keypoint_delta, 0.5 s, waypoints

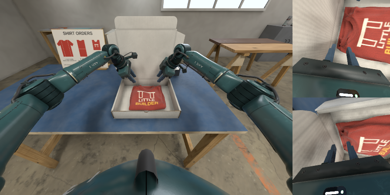R 82 323 546, -41 86 31, 1 34 -94, 34. L -79 324 541, 41 86 30, 1 33 -95, 35. Base. Head 0 42. Camera 424, 0 67 74, 100 0 0

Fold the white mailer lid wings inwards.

R524436463501502499501501498 L474435465499500497499502498 B500500500
